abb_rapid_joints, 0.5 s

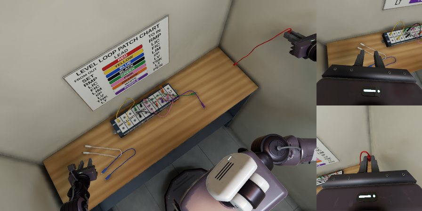R joints 98 126 -49 118 -69 9 -76, 353 -572 573, 88 -23 -42, -25 -97 0, 10. L joints 107 102 -117 118 -36 -3 -98, 497 384 237, 67 -24 -70, -34 -94 0, 29. Torso joints 859. Base. Camera 140 148 1319, 34 -17 -93, -57 -82 -5
T_ROB_R: MoveAbsJ [98.2,126.5,-48.9,118.5,-69.4,8.6,-75.9], vmax, fine, tool0;
T_ROB_R: g_MoveTo 9.6;
T_ROB_L: MoveAbsJ [106.8,101.6,-117.3,117.8,-36.4,-3.4,-98.0], vmax, fine, tool0;
T_ROB_L: g_MoveTo 28.6;
Set_torso [859.0];
Set_base [0.0,0.0,0.0];

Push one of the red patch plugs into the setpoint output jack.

T_ROB_R: g_MoveTo 0.0;
Set_base [0.1,0.0,0.0];
